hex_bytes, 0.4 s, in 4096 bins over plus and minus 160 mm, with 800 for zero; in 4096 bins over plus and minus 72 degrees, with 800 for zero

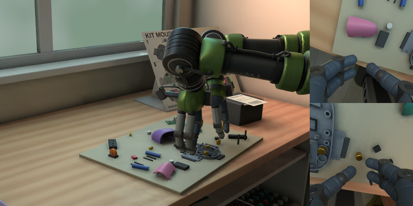R 198 405 1112, 24 97 6, 24 -11 96, 15, tips 0 -17 145, 12 15 147, -12 15 146. L 91 365 900, 0 100 0, 43 0 90, 14, tips 0 16 146, 12 -15 147, -12 -15 147. Base. Camera 457, 1 29 96, 100 -3 0

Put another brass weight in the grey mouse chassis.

84F7E08F580280C800E21800800800800800800800800800800800800800800800E2E800800800800800800800800800800800800
